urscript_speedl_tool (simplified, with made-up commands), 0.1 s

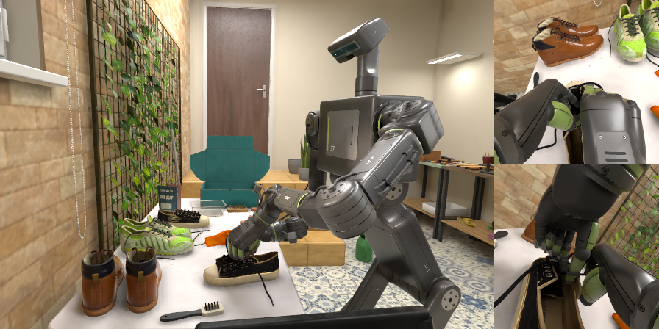R -42 410 912, -64 76 -13, -77 -64 3, 0, tips 17 35 106, 19 50 107, 7 44 66, -10 42 59, -22 41 54. L -16 399 883, -4 94 34, 92 -11 39, 6, tips 15 -32 124, 16 -61 126, 6 -44 75, -10 -40 66, -21 -39 59. Base. Camera 467, 0 13 99, 100 -2 0

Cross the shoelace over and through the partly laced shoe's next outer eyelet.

right: speedl(in_tool([0.000, 0.000, 0.000, 0.00, 0.00, 0.00]), a=5)
right: rq_move(255)
right: set_thumb([0.000, 0.000, 0.000])
right: set_index([0.000, 0.000, 0.000])
right: set_middle([0.000, 0.000, 0.000])
right: set_ring([0.000, 0.000, 0.000])
right: set_little([0.000, 0.000, 0.000])
left: speedl(in_tool([-0.009, -0.013, 0.027, 0.00, 0.00, 0.00]), a=5)
left: rq_move(250)
left: set_thumb([-0.008, -0.048, -0.001])
left: set_index([0.004, 0.063, 0.006])
left: set_middle([0.000, 0.000, 0.000])
left: set_ring([0.000, 0.000, 0.000])
left: set_little([0.000, 0.000, 0.000])
set_base([0.000, 0.000, 0.00])
